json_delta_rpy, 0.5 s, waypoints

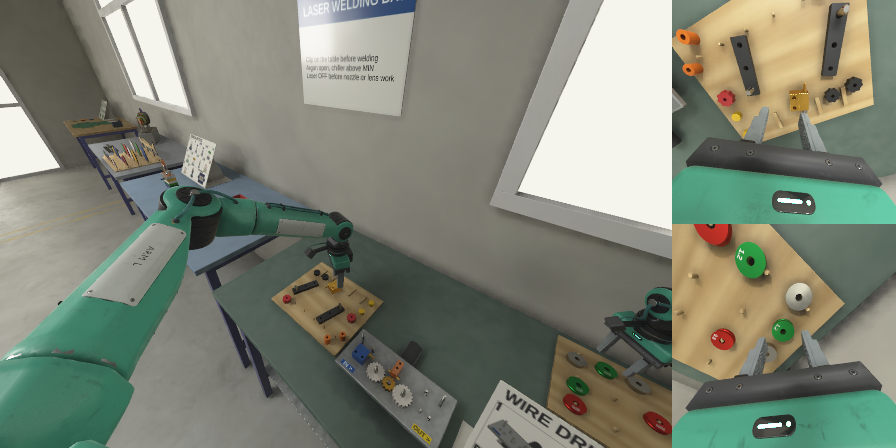R 639 -575 66, 0 0 -100, 92 38 0, 51. L 702 168 90, -1 -1 -100, 87 50 -1, 44. Base. Camera 143 22 689, 81 22 -55, 26 -96 0

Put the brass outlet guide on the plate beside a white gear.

{"left": {"position": {"x": 21.8, "y": 20.0, "z": -25.7}, "rotation": {"roll": 0.1, "pitch": -0.1, "yaw": 15.4}}, "base": {"forward": 0.0, "left": 0.2, "turn_left": 0.0}}
